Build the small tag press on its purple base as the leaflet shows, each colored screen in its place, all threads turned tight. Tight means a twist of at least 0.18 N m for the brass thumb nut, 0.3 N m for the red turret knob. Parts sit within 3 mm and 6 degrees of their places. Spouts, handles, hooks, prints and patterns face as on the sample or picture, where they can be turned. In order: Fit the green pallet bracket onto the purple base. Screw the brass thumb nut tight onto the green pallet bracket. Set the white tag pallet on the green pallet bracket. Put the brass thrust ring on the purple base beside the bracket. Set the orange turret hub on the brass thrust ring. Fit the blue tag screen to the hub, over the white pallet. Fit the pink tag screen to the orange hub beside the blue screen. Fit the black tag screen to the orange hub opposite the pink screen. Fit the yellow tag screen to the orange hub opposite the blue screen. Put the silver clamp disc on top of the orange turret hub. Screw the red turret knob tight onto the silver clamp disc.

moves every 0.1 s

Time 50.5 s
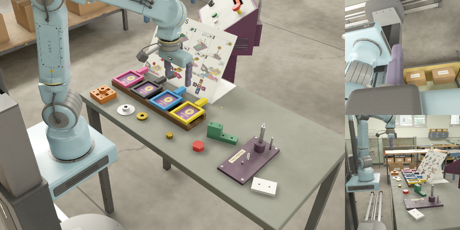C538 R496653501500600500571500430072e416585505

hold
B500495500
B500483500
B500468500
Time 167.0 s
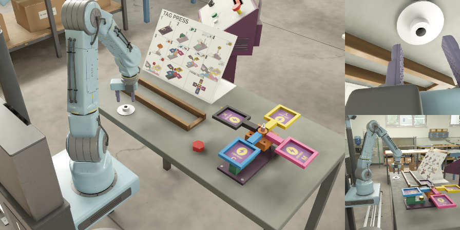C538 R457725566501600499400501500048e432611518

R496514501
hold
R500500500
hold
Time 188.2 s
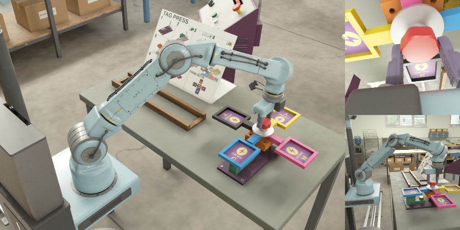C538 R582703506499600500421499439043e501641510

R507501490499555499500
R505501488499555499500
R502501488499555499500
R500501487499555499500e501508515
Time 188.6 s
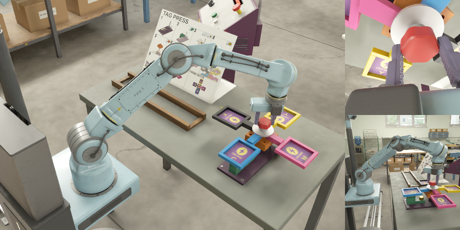C538 R583703502500600501401499517042e502644513

R497501488499556500500
R495501489499555500500
R492501490499556500500
R491501492499556500500
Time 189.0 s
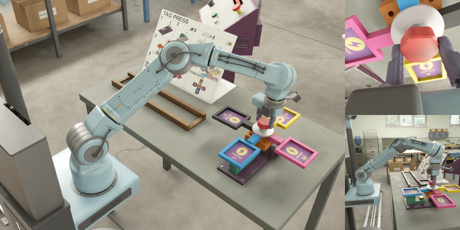C538 R581703498500600501447500585043e502647520

R489501494499555500500
R489501496499553501510
R491501498499536501500
R495501499499515500500
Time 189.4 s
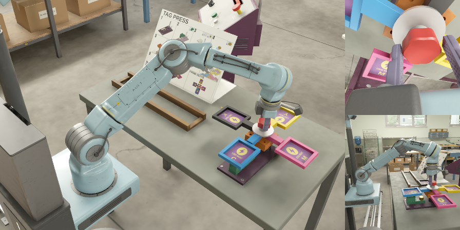C538 R577704497500600500507500600053e501650527

hold
R500500501500500500500
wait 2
R505500499500477500500
R510499498499454500500
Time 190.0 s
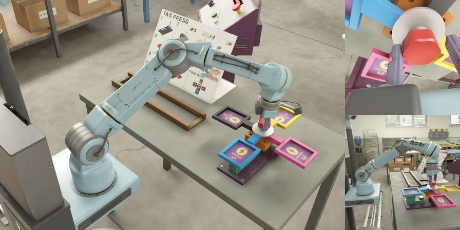C538 R578704497500600500494500600053e501650526

R512499500499446500500
R511500505500445501500
R509500508500445501500
R507500509500447500500
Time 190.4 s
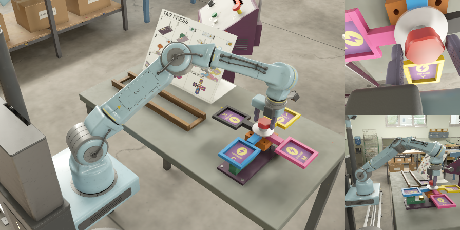C538 R583704499500600499422500562053e503647517

R505499511500447500500
R503500511500445500500
R500500512500446500500
R498499511500447500500
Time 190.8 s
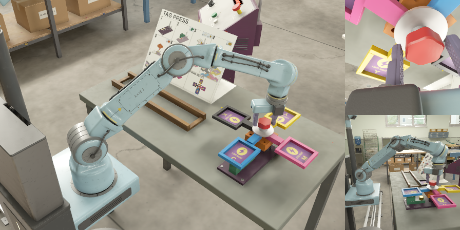C538 R584704503500600500400500494053e503644512

R495500510500446501500
R493500510499445501500
R491500508499446500500e493490496
R490500506500445500500
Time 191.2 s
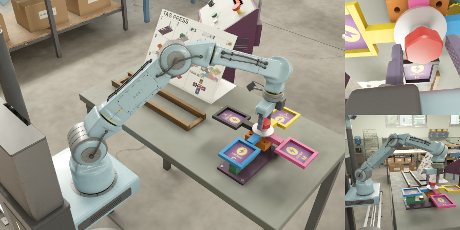C538 R581704508500600499446499416053e500640509

R489500504500446501500
R488499502500446500500
R488500499500447500500
R489500497500446500500
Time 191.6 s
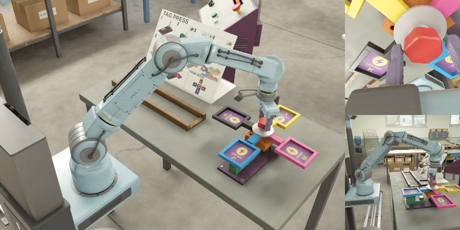C538 R576704509500600499525499403053e496634504

R490500494499446500500
R490500492499445501500
R493499491500446501500
R496500490500448500500
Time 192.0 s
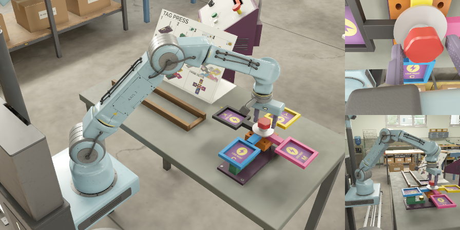C538 R572704506500600499583499444053e494630496

R497500489500449500500
R499500489500450500480
R501501493500466501500
R502500498500487501500
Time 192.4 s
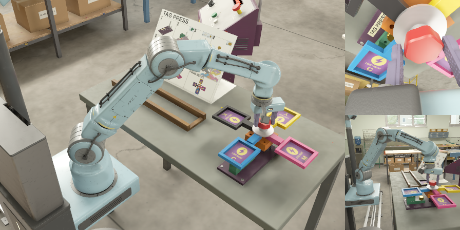C538 R572704501501600499598500519046e494630489

R502500501
hold
hold
R500500504500523500500
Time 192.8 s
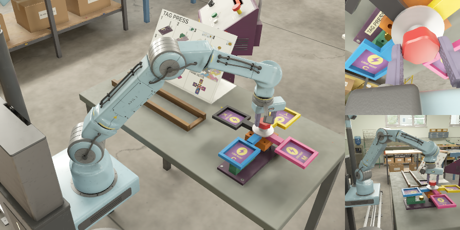C538 R572704502500600499598500522043e494630489

R500500508500545500500
R502501510501552500500
R503501509501551499500
R506501508500553499500
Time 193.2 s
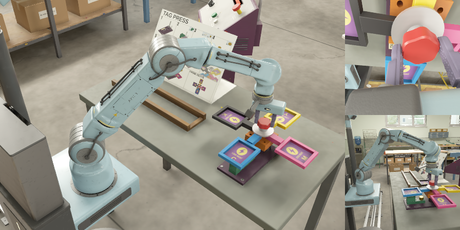C538 R573704505500600499587500451043e494631496

R507501508500555499500
R509501506500555499500
R510501504500555499500
R511501502500554499500
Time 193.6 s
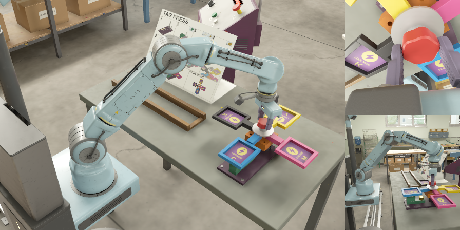C538 R576704508499600500523500403043e497635503

R511501500500555499500
R511501497500554499500
R510501496500555499500
R509501494499555499500
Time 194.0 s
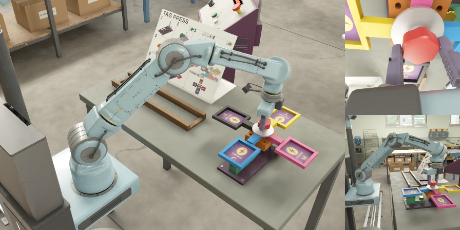C538 R581704507500600500443500418043e500639508

R508501492499555499500
R505501491500554500500
R504501490500554500500
R501501489500555500500
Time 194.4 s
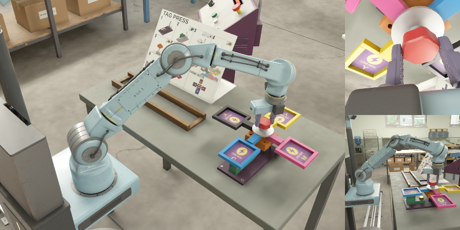C538 R583704503500600500401500487043e502643513

R499501490500555500500
R497501490500554500500e500508516
R495501491500554500500
R493501492500554500500
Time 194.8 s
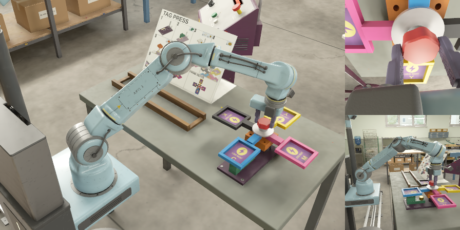C538 R582704499500600500423500564043e502646519

R492501494500555500500
R491501496500554500500
R490501498500553500510
R493501499500535500509
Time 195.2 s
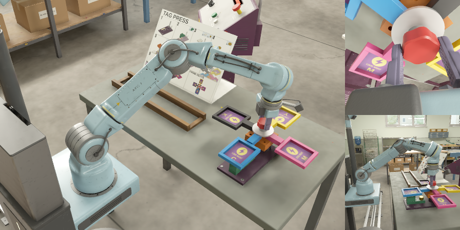C538 R578704497501600500496500600043e501650526

R497501500500513500500
R500500500
hold
hold
R505500499500476500500
